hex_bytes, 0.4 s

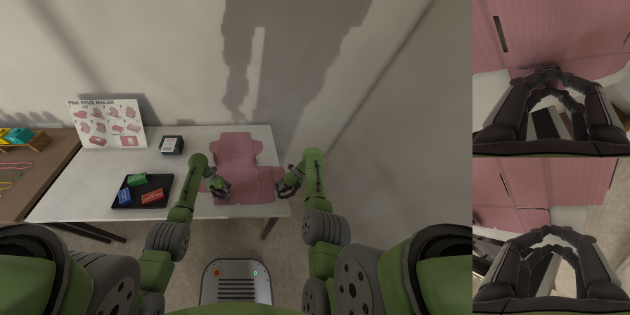R 223 742 350, -37 91 -19, 93 37 -6, 0, tips 18 -8 147, 18 4 145, -18 9 145, -18 -5 146. L -59 763 355, 41 90 -15, 91 -40 6, 0, tips 15 12 146, 18 3 142, -18 -7 145, -18 3 145. Base. Head 0 52. Camera 786, 0 79 62, 100 0 0

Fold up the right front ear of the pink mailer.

82980180A800800800FFF800800800800800800800800800800800800800800800800800800FFF8008197FF8007DF8078007DA7FF800831809800800800800800
